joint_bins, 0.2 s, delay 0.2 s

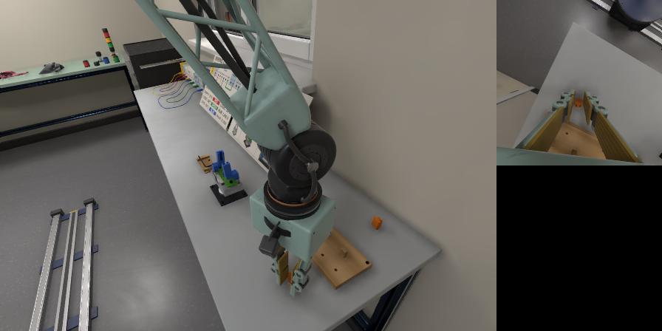R joints 9 57 93 1 30 150, 866 -130 38, 0 1 -100, -36 93 0, 24. Torso joints 167. Base. Camera 695 -369 557, 32 75 -58, 89 -44 -8

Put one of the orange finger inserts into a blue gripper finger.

128 127 128 128 129 128 18 128 128 128 128
